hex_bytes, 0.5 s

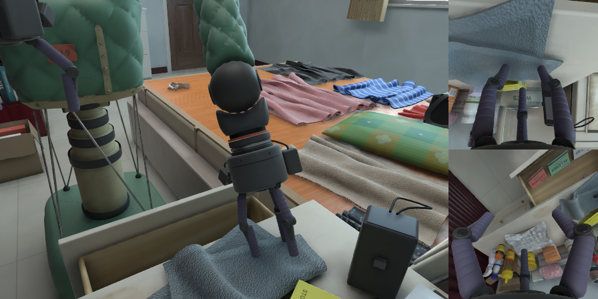R -244 136 343, 0 100 0, 86 0 51, 102. L 82 334 341, 27 87 -42, 50 25 83, 56. Camera 929, 0 46 89, 100 -1 0

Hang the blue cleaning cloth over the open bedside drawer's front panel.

8047FF7FD80080080000184882988D800800800742
